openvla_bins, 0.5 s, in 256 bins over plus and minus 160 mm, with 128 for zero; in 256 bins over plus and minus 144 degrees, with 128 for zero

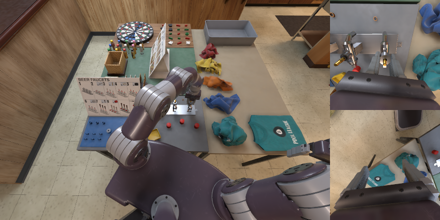R 553 194 531, 0 50 87, -91 -37 21, 94. L 182 -57 956, 1 49 87, 98 16 -10, 29. Base. Head 25 60. Camera 918, 0 -50 -87

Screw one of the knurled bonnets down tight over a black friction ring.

128 128 128 128 128 128 255 129 128 128 128 125 123 119 128 128 128 128 128
